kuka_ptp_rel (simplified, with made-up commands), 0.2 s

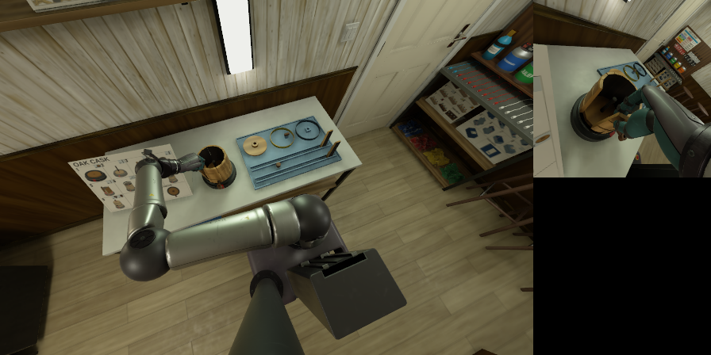R joints -84 80 -62 78 23 63 100, 485 294 193, 7 -11 -99, 43 -89 14, 7, tips 15 34 125, 24 55 126, 7 57 126, -10 43 57, -22 42 51. Torso joints 875. Base. Camera -1 136 918, 41 -15 -90, -35 -94 0

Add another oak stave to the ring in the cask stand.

PTP_REL {A1 -0.33, A2 0.08, A3 0.06, A4 -0.27, A5 0.01, A6 0.42, A7 0.40}
GRIP(0.0)
